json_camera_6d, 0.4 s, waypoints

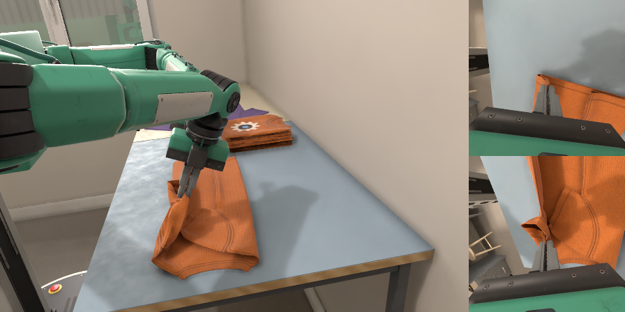R -100 72 662, -31 88 35, 94 25 21, 3. L -154 -11 998, -25 90 36, 96 19 19, 3. Base. Camera 428, -9 -91 -40
{"right": {"position": [-0.100, 0.072, 0.662], "rotation": [-0.100, -0.399, 0.911, 0.944, 0.251, 0.214], "gripper": 0.003}, "left": {"position": [-0.154, -0.011, 0.998], "rotation": [-0.105, -0.398, 0.911, 0.963, 0.188, 0.194], "gripper": 0.003}, "base": [0.000, 0.000, 0.000]}

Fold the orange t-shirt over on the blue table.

{"right": {"position": [-0.077, 0.085, 0.671], "rotation": [-0.099, -0.397, 0.912, 0.924, 0.303, 0.232], "gripper": 0.000}, "left": {"position": [-0.143, -0.006, 1.001], "rotation": [-0.106, -0.400, 0.910, 0.927, 0.291, 0.237], "gripper": 0.000}, "base": [0.000, 0.000, 0.000]}
